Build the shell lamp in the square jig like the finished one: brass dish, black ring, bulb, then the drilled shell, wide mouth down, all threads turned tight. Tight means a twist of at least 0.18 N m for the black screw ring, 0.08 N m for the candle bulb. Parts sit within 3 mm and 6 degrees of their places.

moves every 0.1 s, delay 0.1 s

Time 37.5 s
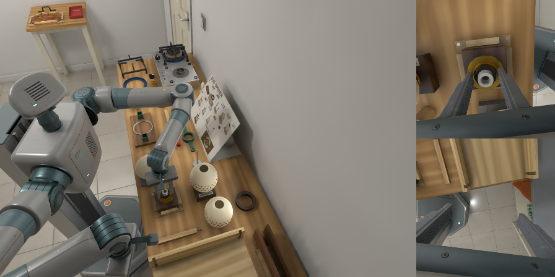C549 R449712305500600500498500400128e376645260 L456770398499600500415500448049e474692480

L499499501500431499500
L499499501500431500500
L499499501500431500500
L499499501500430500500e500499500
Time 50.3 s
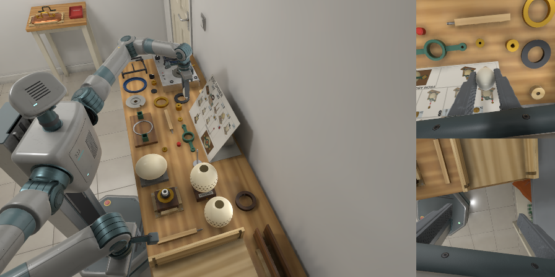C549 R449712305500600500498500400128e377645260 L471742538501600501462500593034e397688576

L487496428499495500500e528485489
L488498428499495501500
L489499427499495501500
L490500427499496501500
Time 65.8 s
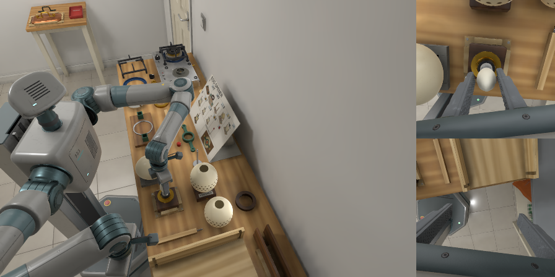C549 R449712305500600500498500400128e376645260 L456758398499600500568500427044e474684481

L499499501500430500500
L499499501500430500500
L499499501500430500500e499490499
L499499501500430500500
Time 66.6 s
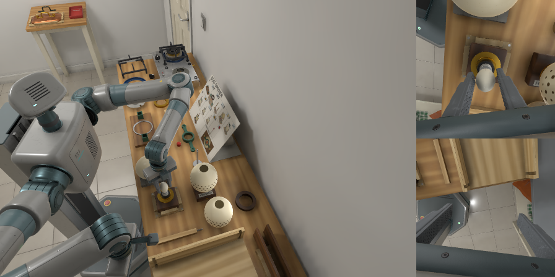C549 R449712305500600500498500400128e376645260 L456758398500600500559500581044e473678480

L499499501500431500500
L499499501500430500500
L499499501499430500500
L499499500499430500500e498490499
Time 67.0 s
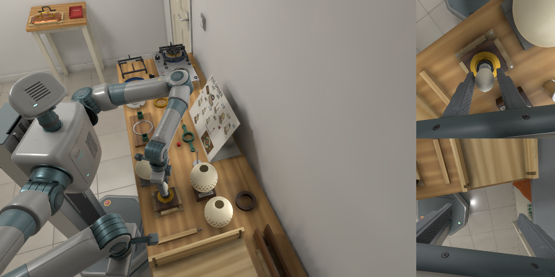C549 R449712305500600500498500400128e376645260 L456758398500600500490500600044e472674480

L499499501499434500500
L499499501500453500500
hold
hold
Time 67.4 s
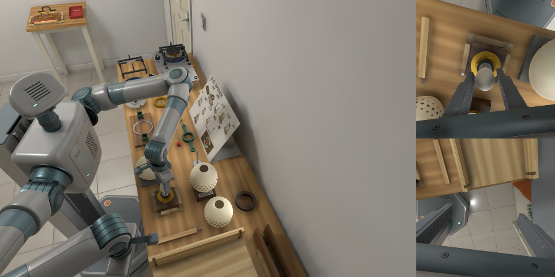C549 R449712305500600500498500400128e376645260 L456758398501600500429500570044e471671479

L499499501500499500500
hold
L499499501500501500487
L499499501500508500500
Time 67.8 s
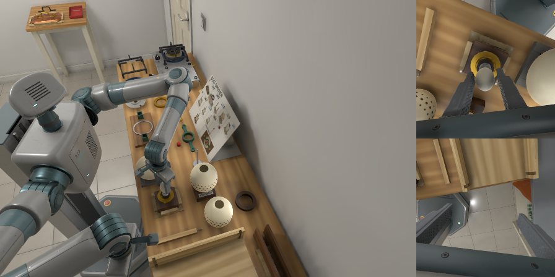C549 R449712305500600500498500400128e376645260 L456757398500600500427500568034e471671479

L499499501500519500500
L499500502500538500500
L499500502500554500500e502509502
L499500502500565500496
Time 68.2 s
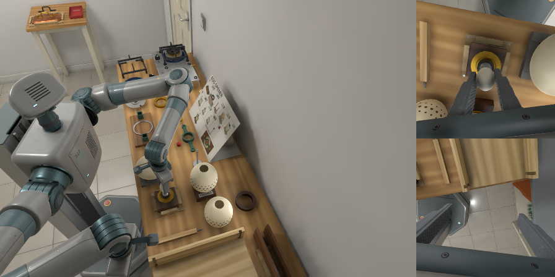C549 R449712305500600500498500400128e376645260 L456757397500600500456500590034e472673479

L499500502500569500500
L498500502500570500500
L498500502500570500500e502510501
L498500502500570500500
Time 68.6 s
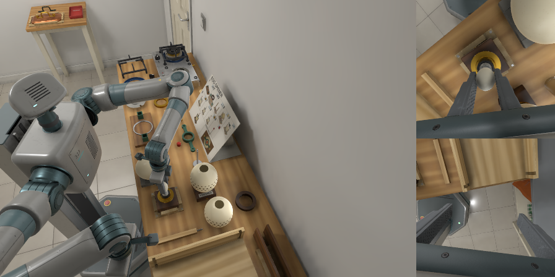C549 R449712305500600500498500400128e376645260 L456758397500600499536501593034e472677480

L498500502500570500500
L498500502500570500500
L499500502501570500500
L499500502501570500500
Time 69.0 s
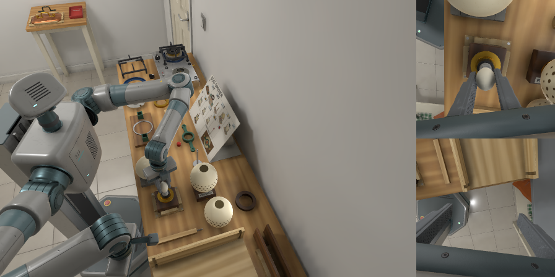C549 R449712305500600500498500400128e376645260 L456758398500600499593500537034e473680481

L499500502501570500500e502510499
L499500502500570500500
L499500502500570501500
L499500502500570501500e501508500
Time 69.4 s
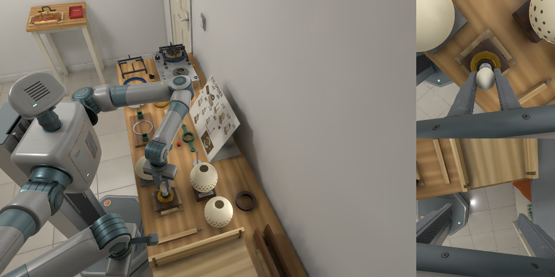C549 R449712305500600500498500400128e376645260 L456758397500600500585500447034e474683481

L499500502501570500500
L499500502501570500500
L499500502501570500500
L499500502500570500500
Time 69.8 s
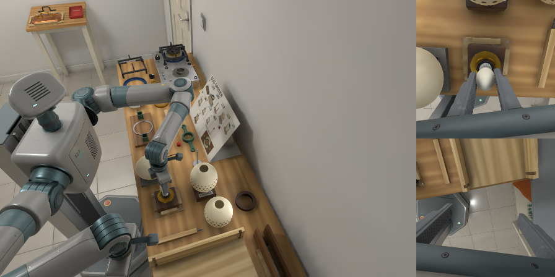C549 R449712305500600500498500400128e376645260 L456758397500600500528500404034e474686480

L499500502500570500500e501507500
L499500502500570500500
L499500502500570500500
L499500502500570500500
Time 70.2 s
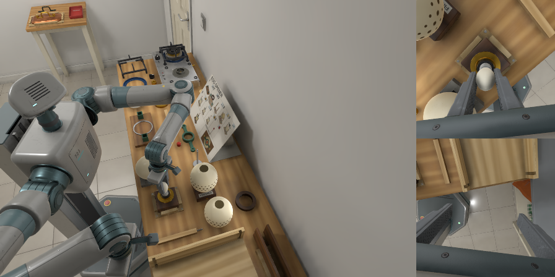C549 R449712305500600500498500400128e376645260 L456758397500600500448500414034e474688480

L499500502500570500500e500503499
L499500502500570500500
L499500502500566500500
L499500502500547500500
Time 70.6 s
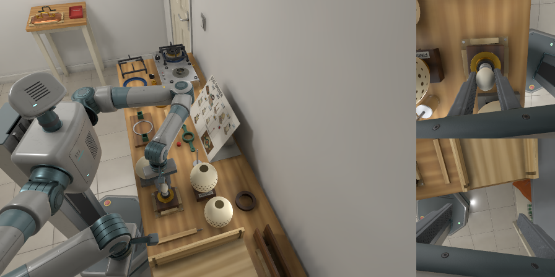C549 R449712305500600500498500400128e376645260 L456758398500600500402500480034e474690480

hold
hold
hold
hold
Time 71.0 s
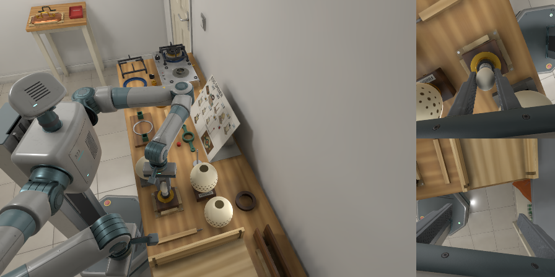C549 R449712305500600500498500400128e376645260 L456758398500600500400500501034e474690481

L499499502500495500510
L499499502500487500500
L499499501500469500500
L499499501500451500500
L499499500500438500500
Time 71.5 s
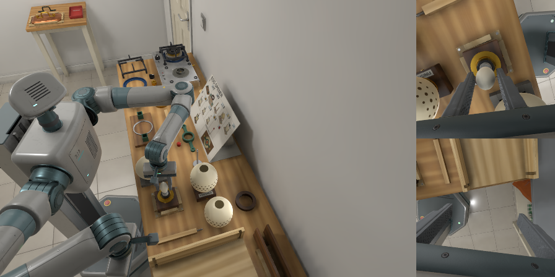C549 R449712305500600500498500400128e376645260 L456758398500600500402500480044e474690481

L499499501500434500500e499494498
L499500501500433500500
L499500501500433500500
L499499501500432500500
